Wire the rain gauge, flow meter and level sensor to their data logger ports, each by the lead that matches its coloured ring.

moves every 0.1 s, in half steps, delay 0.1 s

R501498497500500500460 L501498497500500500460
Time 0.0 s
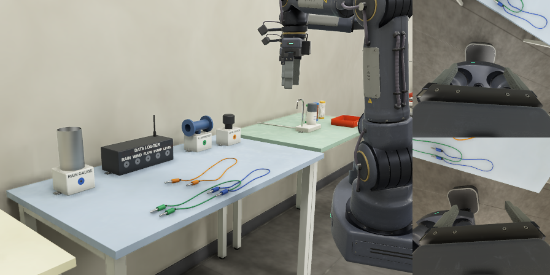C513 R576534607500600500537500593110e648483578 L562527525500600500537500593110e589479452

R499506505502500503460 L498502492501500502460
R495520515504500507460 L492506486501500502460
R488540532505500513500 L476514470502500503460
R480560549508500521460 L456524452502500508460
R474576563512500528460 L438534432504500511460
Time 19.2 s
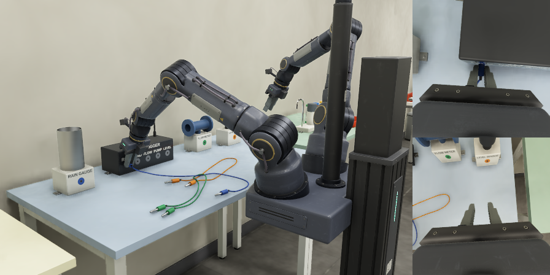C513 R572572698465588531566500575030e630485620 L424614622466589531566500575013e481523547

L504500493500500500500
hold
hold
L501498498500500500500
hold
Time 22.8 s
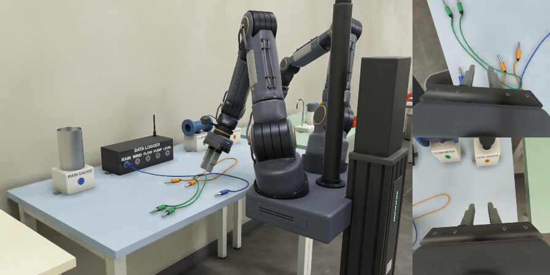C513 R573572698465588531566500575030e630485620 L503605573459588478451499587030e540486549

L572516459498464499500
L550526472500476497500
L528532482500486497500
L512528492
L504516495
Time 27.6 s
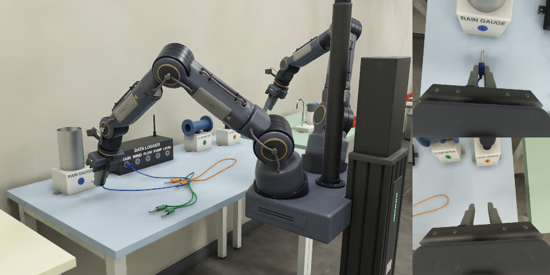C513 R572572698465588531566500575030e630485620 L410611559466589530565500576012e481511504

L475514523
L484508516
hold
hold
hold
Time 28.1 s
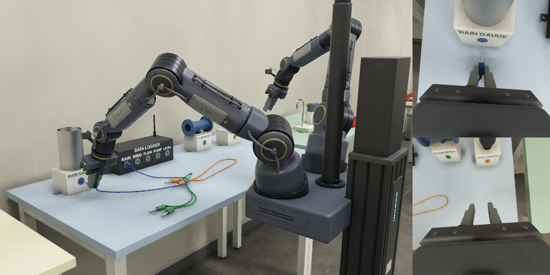C513 R572572698465588531566500575030e630485620 L404614564465589531566500575012e476517507

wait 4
L503498500
hold
hold
hold
L489498507502500501500
L478498513503500503500
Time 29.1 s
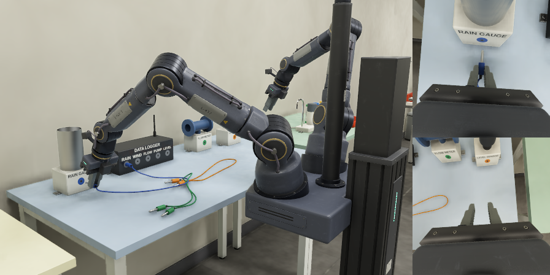C513 R572572698465588531566500575030e630485620 L404614564465588531566500575012e476518507

L477498518
L483496514
L487496512
L489498509
hold
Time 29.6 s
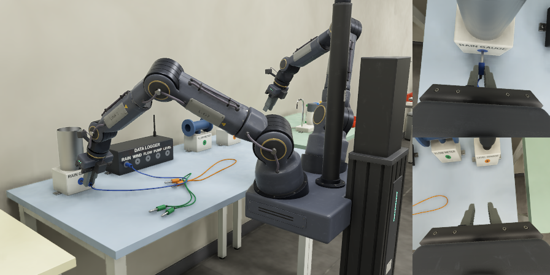C513 R572572698465588531566500575030e630485620 L399614568464588532566500575012e474521510

hold
hold
L495496506500502503500
L488494514
L486494517
L484492518503500503500
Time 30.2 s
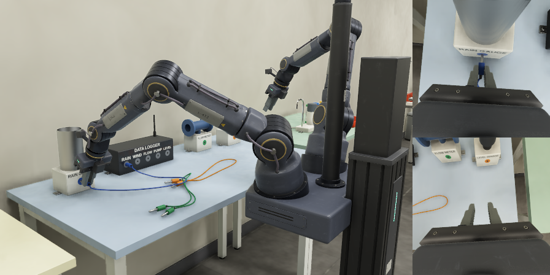C513 R572572698465588531566500575030e630485620 L397614569464588531566500575012e473523511

L481492523506500505500
L479490524
L475488529505502507500
L472488534506502508500
L470488535509500511500
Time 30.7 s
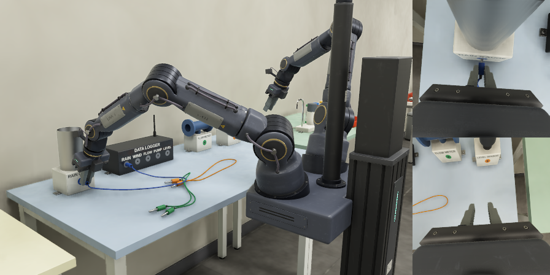C513 R573572697465588531566500575030e630485620 L396614571465589531566500575012e472525513

L473486532
L478486529
hold
hold
L487490515506500505500
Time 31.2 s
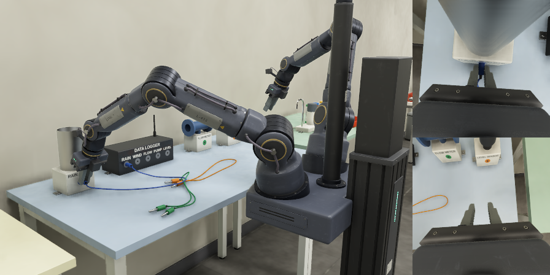C513 R573572697465588531566500575030e630485620 L394614572464588531566500575012e471526514

L493496505505500504500
L500500497503500503500
L504502493502500501500
L504502493500500500500
hold
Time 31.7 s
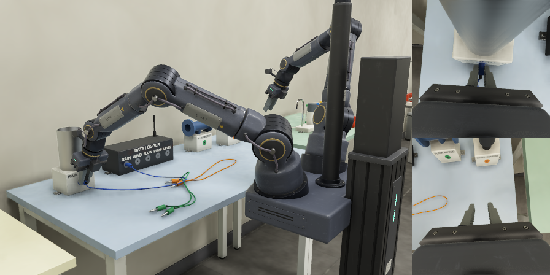C513 R572572698465588531566500575030e630485620 L394614572464588531566500575012e471525514

hold
L501498498500500500500 B500500500
hold
hold
hold
L503498497500500500518
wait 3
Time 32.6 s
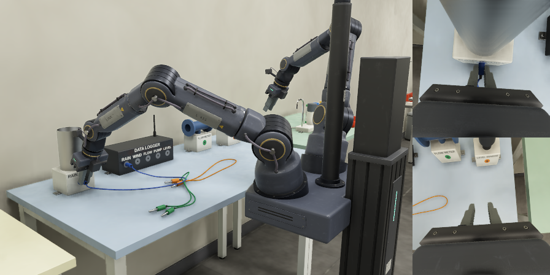C513 R573572698465588531566500575030e630485620 L394614572464588532566500575012e471525513

hold
hold
L505490494
L517472483
L534452469500494500500
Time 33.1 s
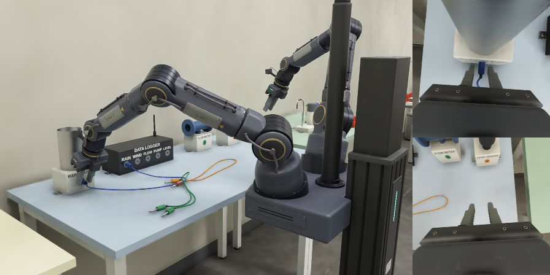C513 R573572698465588531566500575030e630485620 L394614571464588531566500575030e472524513

L559438455498484499500
L581446448498468499500
L599470445498450499500
L610494444500438500500
L606504445500434500500
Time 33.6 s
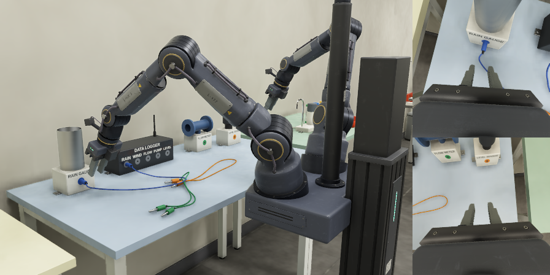C513 R573572698465588531566500575030e630485620 L411602560459588522548501588030e487503511

L606506445501434498500
L606506445500434497500
L607508444498432499500
L606508446497432500500e575478576
L607508444497432500500e571486565
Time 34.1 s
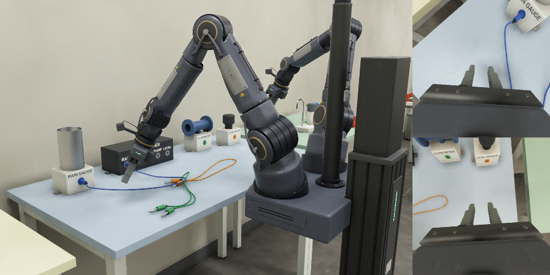C513 R573572698465588531566500575030e630485620 L441604545454589494486500599030e512488534

L600506446500436500500e563492553
L590508453500442500500e550496543
L567518465498456499500
L543530476498472499500
L524532487498486499500
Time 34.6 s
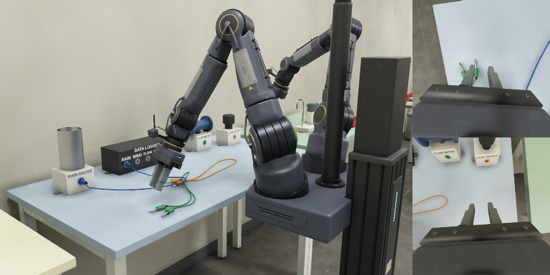C513 R573572698465588531566500575030e630485620 L462607534462589474443500582030e523487544

L511526493500494500500
L504514498500498500500
L501504498
hold
hold
